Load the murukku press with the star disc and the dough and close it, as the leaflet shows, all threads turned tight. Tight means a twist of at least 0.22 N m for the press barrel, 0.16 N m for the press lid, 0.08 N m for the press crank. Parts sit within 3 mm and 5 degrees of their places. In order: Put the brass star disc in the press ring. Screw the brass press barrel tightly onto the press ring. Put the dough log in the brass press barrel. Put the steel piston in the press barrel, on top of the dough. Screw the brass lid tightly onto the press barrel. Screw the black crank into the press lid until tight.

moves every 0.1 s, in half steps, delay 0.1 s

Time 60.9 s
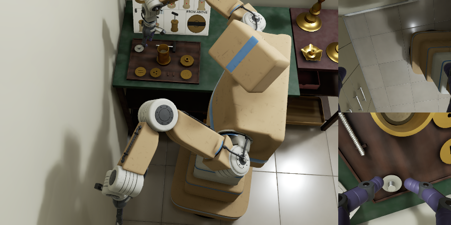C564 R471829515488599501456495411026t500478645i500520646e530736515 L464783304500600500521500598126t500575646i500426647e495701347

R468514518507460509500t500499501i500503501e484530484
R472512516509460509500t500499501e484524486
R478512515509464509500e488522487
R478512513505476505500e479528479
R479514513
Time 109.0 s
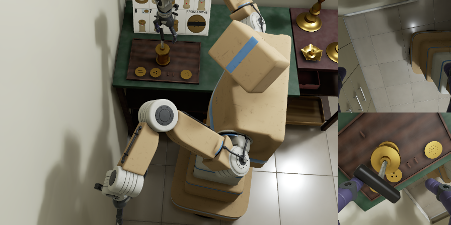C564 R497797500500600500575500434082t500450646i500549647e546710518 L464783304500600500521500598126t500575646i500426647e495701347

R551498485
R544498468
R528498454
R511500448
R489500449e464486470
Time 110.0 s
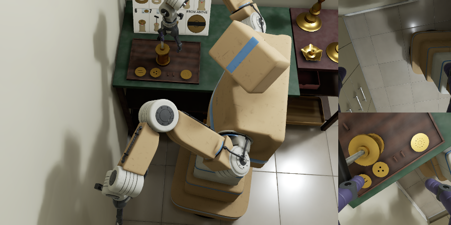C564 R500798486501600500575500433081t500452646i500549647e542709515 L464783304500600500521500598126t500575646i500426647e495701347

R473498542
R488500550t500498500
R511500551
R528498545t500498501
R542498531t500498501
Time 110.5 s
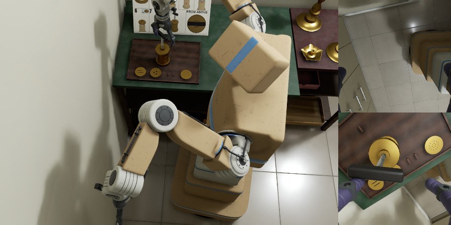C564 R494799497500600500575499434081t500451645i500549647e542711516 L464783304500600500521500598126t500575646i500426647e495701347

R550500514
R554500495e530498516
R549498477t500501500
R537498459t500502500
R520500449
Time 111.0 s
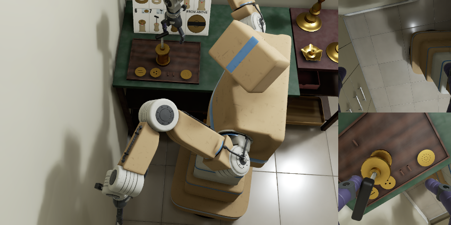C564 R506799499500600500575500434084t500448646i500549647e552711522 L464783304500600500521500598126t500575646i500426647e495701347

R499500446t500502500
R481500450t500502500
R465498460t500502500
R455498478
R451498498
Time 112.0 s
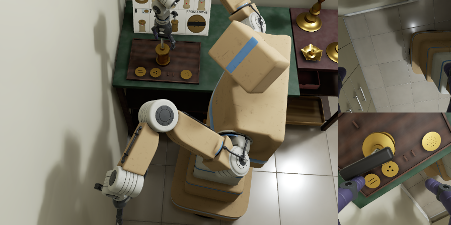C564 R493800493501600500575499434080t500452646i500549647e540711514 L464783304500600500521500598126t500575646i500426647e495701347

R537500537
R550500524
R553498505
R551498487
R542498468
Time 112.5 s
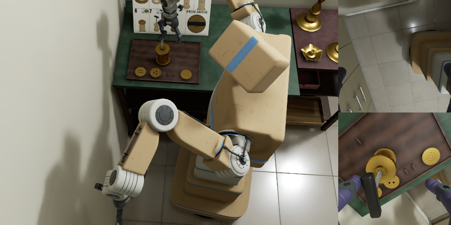C564 R502801501500600500575500434083t500449646i500549647e549711521 L464783304500600500521500598126t500575646i500426647e495701347

R530498454
R509500446
R491500447
R472500457t500502499
R460498469
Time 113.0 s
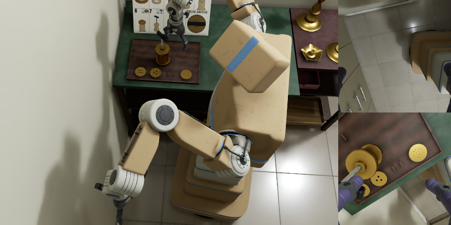C564 R507801490500600500575500433083t500450646i500549647e547710520 L464783304500600500521500598126t500575646i500426647e495701347

R452498488
R450498506
R459500528
R471500542t500498501
R490500550
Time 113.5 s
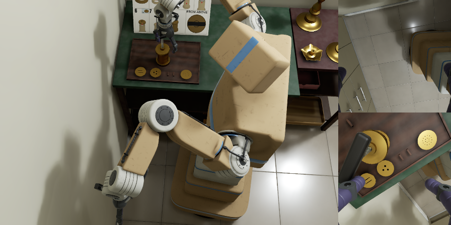C564 R495801489501600500575499433080t500452645i500549647e539711514 L464783304500600500521500598126t500575646i500426647e495701347

R509498551t500498501
R530498542
R542500531t500499500
R550500514
R554498497
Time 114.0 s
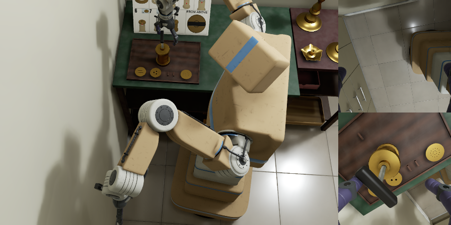C564 R498802500500600500575500434083t500449646i500549647e546713520 L464783304500600500521500598126t500575646i500426647e495701347

R547498476
R537500461t500501500
R520498451t500502500
R501498447
R481500450t500502500 L502498498
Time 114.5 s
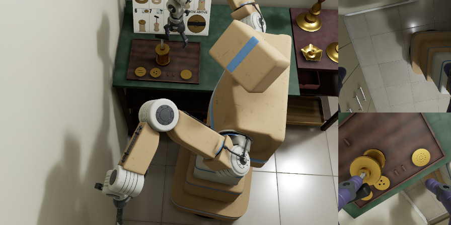C564 R508802494500600500575500433083t500449646i500549647e550713522 L464783304500600500521500598126t500575646i500426647e495701347

R469500460
R462498475t500501500
R470498490
R481498496
hold
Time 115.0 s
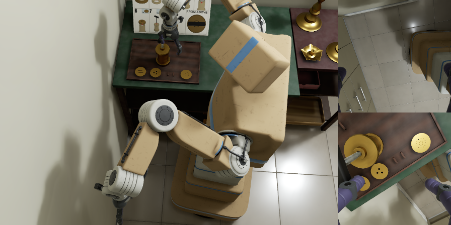C564 R500803486500600500575500433081t500452646i500549647e541712516 L464783304500600500521500598126t500575646i500426647e495701347

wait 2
Rt500499500
hold
R504498501
Rt500499500
hold
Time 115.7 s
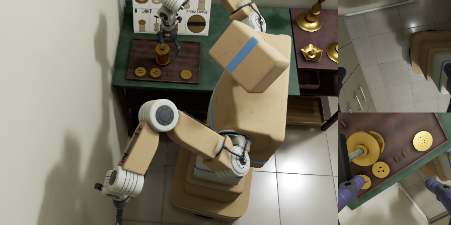C564 R500803486500600500575500433081t500451646i500549647e540712516 L464783304500600500521500598126t500575646i500426647e495701347

hold
R504476501t500498500
R507458505500496500500
R503464510500470500500
R496480515500440500500t500500499
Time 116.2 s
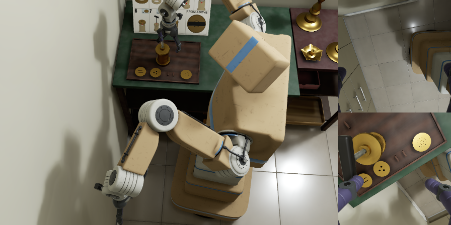C564 R500798487500600500577500436082t500450646i500549647e542710516 L464783304500600500521500598126t500575646i500426647e495701347

R489492522500426500500t500501500
R487496526502422500500e497492492
R487498526502420500500e495492491
R487498524500418500500e495494493
R487496526500418500500e496500497
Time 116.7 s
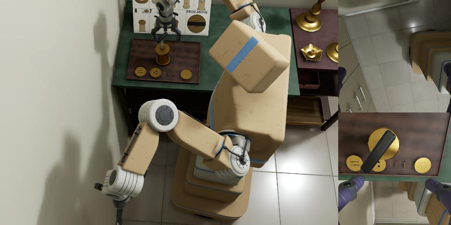C564 R497797493500600500600500499082t500451646i500549647e543708515 L464783304500600500521500598126t500575646i500426647e495701347

R487496526500418502500e494508501
R487498526500420502500
R487498526500420500500
R489496522502428500500e490506497
R490496517500442502500e492508499
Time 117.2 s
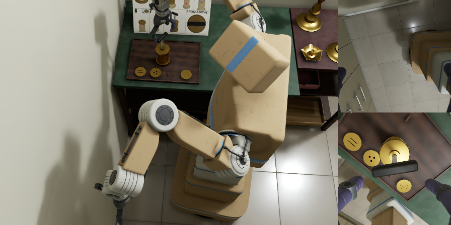C564 R493797500501600500575500566082t500451646i500549647e543708515 L464783304500600500521500598126t500575646i500426647e495701347

R495498511500466502500e494508499
hold
hold
R504496497500500500500
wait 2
R502510498500508500500
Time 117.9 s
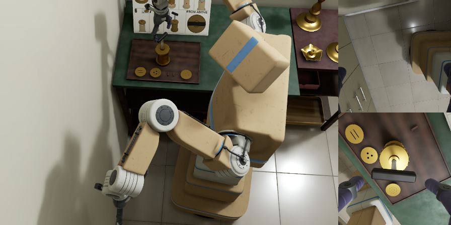C564 R491796502500600500560500580082t500451646i500549647e542710515 L464783304500600500521500598126t500575646i500426647e495701347

R499520496500514500500
R500524498
R502522498
R504514499
hold
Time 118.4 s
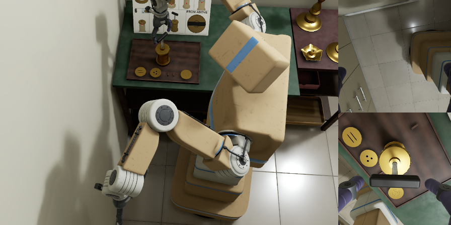C564 R491802502500600500565500576082t500451646i500549647e541712516 L464783304500600500521500598126t500575646i500426647e495701347

hold
Rt500505500i500494500
Rt500511500i500488500
Rt500510500i500488500
Rt500507500i500488500
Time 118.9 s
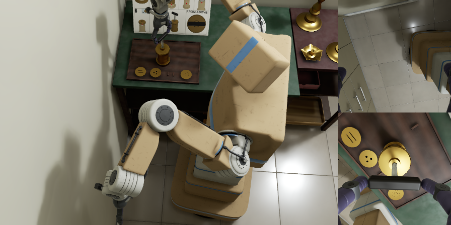C564 R491802502500600500565500576067t500458646i500542647e541713516 L464783304500600500521500598126t500575646i500426647e495701347

Rt500503500i500490499
Rt500516497i500472494
Rt500529493i500456485
Rt500532491i500453482
R502498498t500534490i500451481
R502504498
R502508498t500533491
R504508499t500532491
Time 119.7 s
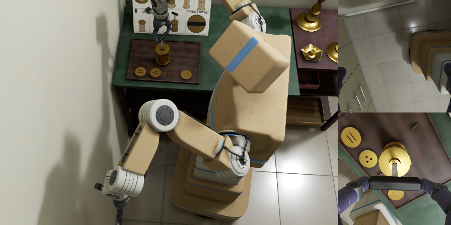C564 R491803502500600500565500576063t500460646i500540646e541713516 L464783304500600500521500598126t500575646i500426647e495701347

R504508499
hold
hold
R504508499500544500500
R504508499500588500500
R502508500500608500500
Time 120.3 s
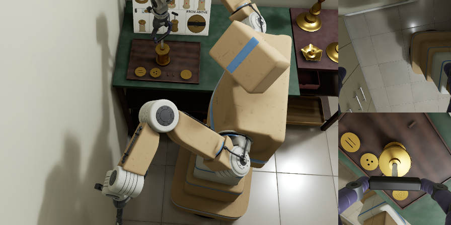C564 R491803502500600500578500562063t500460646i500540646e540714517 L464783304500600500521500598126t500575646i500426647e495701347

R502508500500612500500
R504508499500610500500e492516503
R504508499500606500500e494512503
R502508500500590500500
R502508500500572500500
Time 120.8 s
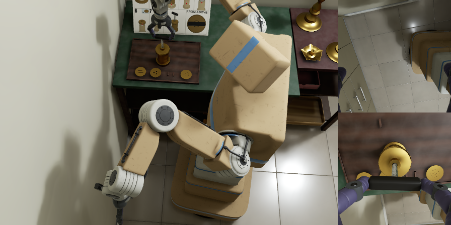C564 R491803502500600500596500471063t500460646i500540646e540717518 L464783304500600500521500598126t500575646i500426647e495701347

R502508500500554500500
R504508499500540500500
R506508501500526500500
R506508501500518500500e497498496
R504508501500514500500e497494494
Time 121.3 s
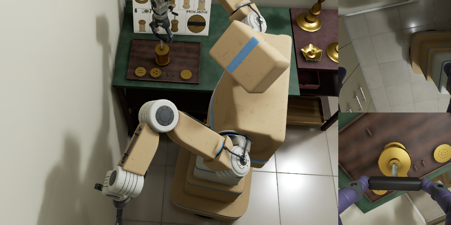C564 R491803502500600500578500438063t500460645i500539646e540719519 L464783304500600500521500598126t500575646i500426647e495701347

R504508501500512500500e495496495
hold
hold
hold
R504500501t500517497i500473494
R504494501t500499500i500499500
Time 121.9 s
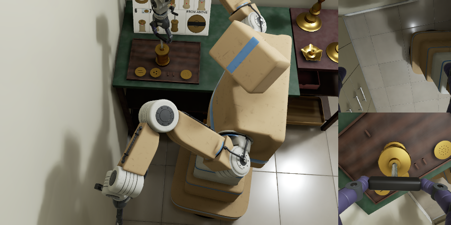C564 R491803502500600500575500434063t500460646i500539646e540717518 L464783304500600500521500598126t500575646i500426647e495701347

Rt500498500i500502500
Rt500496500i500503500
Rt500492500i500508500
R504496499i500509500
Rt500496500i500505500
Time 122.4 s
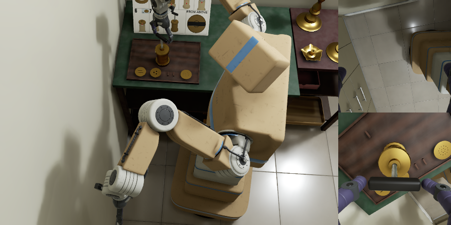C564 R491803502500600500574500433077t500452646i500546647e540716518 L464783304500600500521500598126t500575646i500426647e495701347

hold
hold
R502494500
R504480497
R505462495
R516448480e508462485
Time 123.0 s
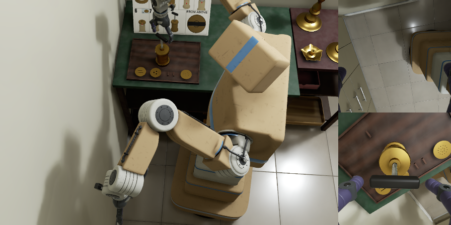C564 R491800502500600500574500433082t500450646i500549647e541716518 L464783304500600500521500598126t500575646i500426647e495701347

R528440464e514454482
R536442453e518456484
R538450453e516458482
R531462462e512466484
R523472473
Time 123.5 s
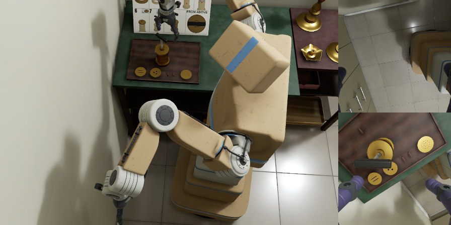C564 R498787492499600501574501433082t500450646i500549647e546705515 L464783304500600500521500598126t500575646i500426647e495701347

R512484484
hold
hold
hold
hold
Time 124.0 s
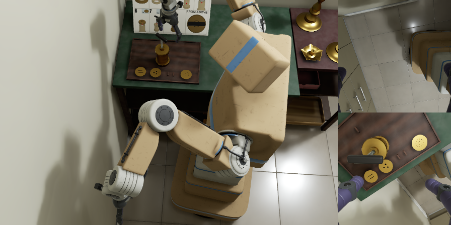C564 R500784490500600500574500433082t500450646i500549647e548702514 L464783304500600500521500598126t500575646i500426647e495701347

hold
hold
hold
hold
hold
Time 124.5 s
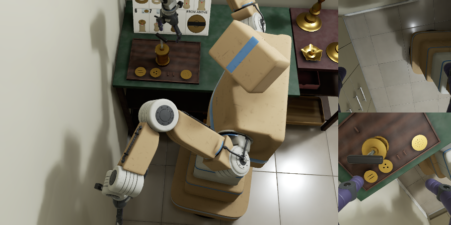C564 R500784490500600500574500433082t500450646i500549647e548702514 L464783304500600500521500598126t500575646i500426647e495701347

hold
hold
hold
hold
hold
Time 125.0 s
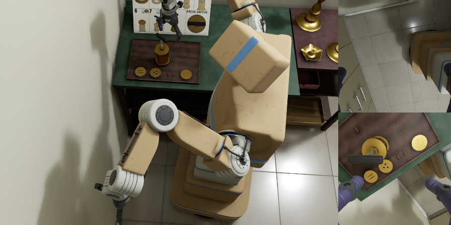C564 R500784490500600500574500433082t500450646i500549647e548702514 L464783304500600500521500598126t500575646i500426647e495701347

done
